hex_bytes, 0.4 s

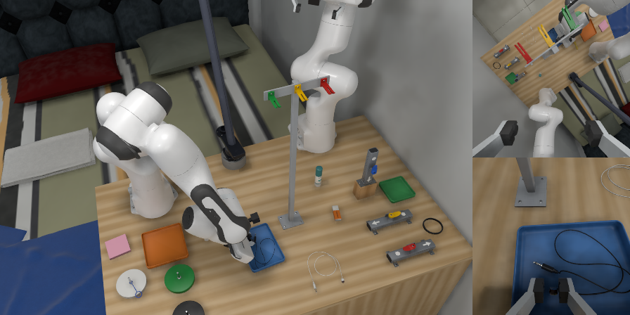R -46 1238 793, 63 75 19, 29 0 -96, 16. L 159 505 964, -13 99 -7, -95 -10 31, 80. Camera 1266, -5 72 69, 100 7 0

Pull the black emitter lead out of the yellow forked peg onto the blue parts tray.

83A8017B8800800800C31800800800800800800000
